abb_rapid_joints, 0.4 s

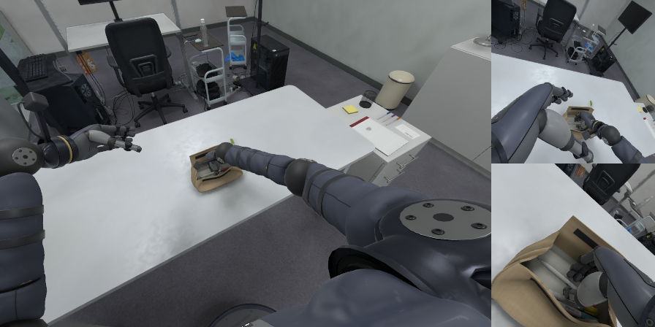R joints 48 18 -61 42 37 -36 30, 684 -198 16, -3 3 -100, 100 4 -3, 16, tips 15 31 125, 21 62 125, 4 62 125, -12 63 122, -28 65 109. L joints 39 13 -19 95 52 -73 60, 615 21 365, -8 -87 -48, -97 -4 24, 96, tips 15 12 123, 21 -106 124, 4 -106 125, -13 -107 122, -28 -104 102. Torso joints 790. Camera 117 -37 747, 56 -32 -76, -49 -87 0
T_ROB_R: MoveAbsJ [47.9,18.0,-61.3,42.4,37.2,-36.0,29.7], vmax, fine, tool0;
T_ROB_R: g_MoveTo 16.3;
T_ROB_R: Set_thumb [15.0,30.6,124.7];
T_ROB_R: Set_index [20.9,61.8,125.1];
T_ROB_R: Set_middle [4.0,62.1,125.0];
T_ROB_R: Set_ring [-12.5,62.8,121.8];
T_ROB_R: Set_little [-27.7,65.2,109.5];
T_ROB_L: MoveAbsJ [38.8,12.9,-18.9,94.8,51.8,-73.5,60.3], vmax, fine, tool0;
T_ROB_L: g_MoveTo 96.0;
T_ROB_L: Set_thumb [15.0,12.0,123.1];
T_ROB_L: Set_index [21.1,-105.6,124.2];
T_ROB_L: Set_middle [4.0,-106.2,125.3];
T_ROB_L: Set_ring [-12.6,-106.9,121.5];
T_ROB_L: Set_little [-28.2,-104.4,102.2];
Set_torso [790.2];

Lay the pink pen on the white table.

T_ROB_R: MoveAbsJ [47.9,17.6,-61.3,41.5,37.4,-35.5,29.4], vmax, fine, tool0;
T_ROB_R: g_MoveTo 6.8;
T_ROB_R: Set_thumb [15.0,36.8,124.1];
T_ROB_R: Set_index [21.0,57.8,125.1];
T_ROB_R: Set_middle [4.1,58.1,125.0];
T_ROB_R: Set_ring [-12.5,56.8,121.8];
T_ROB_R: Set_little [-27.7,59.2,109.5];
T_ROB_L: MoveAbsJ [38.9,12.9,-18.9,94.7,51.8,-73.5,60.3], vmax, fine, tool0;
